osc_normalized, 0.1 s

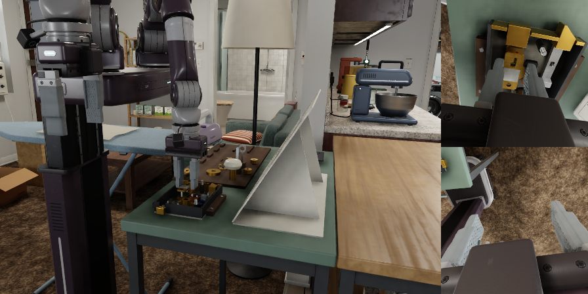R 189 -477 248, 1 1 -100, 0 -100 -1, 94. L 282 -177 42, 0 -1 -100, 100 -9 0, 29. Base. Camera 532 -983 352, -19 95 -25, 98 20 1

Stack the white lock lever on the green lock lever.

[0.000, 0.000, 0.000, 0.000, 0.000, 0.000, -1.00, 0.000, 0.000, -0.012, 0.000, 0.000, 0.000, 1.00, 0.000, 0.000, 0.000]
